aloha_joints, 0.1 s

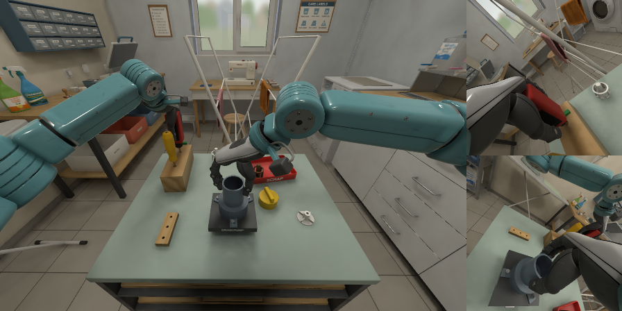R joints 114 30 -88 108 92 -59 17, 476 2 998, 0 0 -100, 43 90 0, 46, tips 15 14 124, 24 74 126, 6 75 125. L joints 102 25 -69 65 54 -79 41, 723 200 1016, 5 0 -100, -99 -9 -5, 64, tips 15 -7 125, 24 -86 125, 7 -86 126. Torso joints 213. Base. Head 0 35. Camera 197 0 1283, 82 0 -57, 0 -100 0
[1.781, 0.441, -1.197, 1.128, 0.940, -1.371, 0.712, 0.66, 0.015, -0.007, 0.125, 0.024, -0.086, 0.125, 0.007, -0.086, 0.126, 1.991, 0.521, -1.537, 1.891, 1.612, -1.023, 0.293, 0.48, 0.015, 0.014, 0.124, 0.024, 0.074, 0.126, 0.006, 0.075, 0.125, 0.213, 0.000, 0.000, 0.000, -0.001, 0.612]

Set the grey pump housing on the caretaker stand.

[1.781, 0.441, -1.197, 1.128, 0.940, -1.371, 0.712, 0.67, 0.015, -0.008, 0.125, 0.024, -0.086, 0.125, 0.007, -0.086, 0.126, 1.991, 0.522, -1.537, 1.891, 1.612, -1.023, 0.293, 0.31, 0.017, 0.036, 0.121, 0.023, 0.065, 0.124, 0.006, 0.067, 0.123, 0.213, 0.000, 0.000, 0.000, -0.001, 0.612]
